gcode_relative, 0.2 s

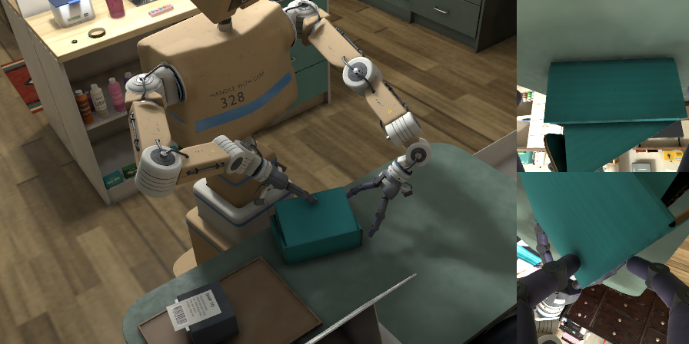R 375 -50 114, 46 56 -69, -88 22 -41, 40, tips 0 -28 146, 0 29 147. L 473 52 48, -31 -61 -73, 89 -45 0, 126, tips 0 81 142, 0 -80 143. Base. Camera 1242 -856 1196, -62 46 -64, 66 75 -9

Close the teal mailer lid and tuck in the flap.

T1 G91 G1 X0.0 Y0.0 Z0.0 A0.0 B0.0 C0.0 S41.0
T1 M100 (thumb) 0.0 -1.0 1.0
T1 M100 (index) 0.0 0.6 -1.3
T2 G91 G1 X4.8 Y-11.4 Z-0.4 A0.6 B-0.4 C-0.7 S125.5
T2 M100 (thumb) 0.0 1.1 -1.4
T2 M100 (index) 0.0 -3.0 -1.1
